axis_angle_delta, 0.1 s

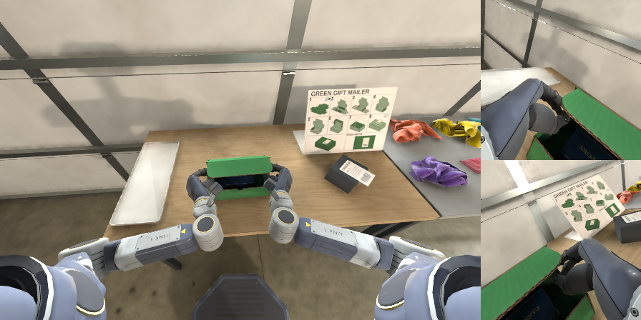R 492 -100 904, 76 46 -46, 58 -80 17, 2, tips 20 40 123, 25 63 128, 4 51 124, -10 43 56, -22 41 51. L 472 113 906, 84 -30 -46, -41 -90 -17, 3, tips 18 -40 124, 24 -61 128, 7 -54 126, -10 -43 56, -22 -42 51. Base. Head 0 49. Camera 109 0 1401, 66 0 -75, 0 -100 0

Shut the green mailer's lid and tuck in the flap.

right position: -0.5 0.1 -1.5; rotation: -0.11 -0.10 0.99 4.5; gripper: 0.0; thumb: -0.2 1.9 -0.8; index: -0.5 -2.2 -0.7; middle: 0.0 -0.8 -0.5; ring: 0.0 -0.1 0.0; little: 0.0 0.0 0.0
left position: -0.5 -0.3 -1.8; rotation: 0.11 0.01 -0.99 4.5; gripper: 0.0; thumb: -0.1 -2.1 -1.0; index: -0.3 2.1 -0.7; middle: -0.2 1.3 -0.7; ring: 0.0 0.1 0.0; little: 0.1 0.1 0.1
base: 0.0 0.0 0.0
head: 0.1 0.0
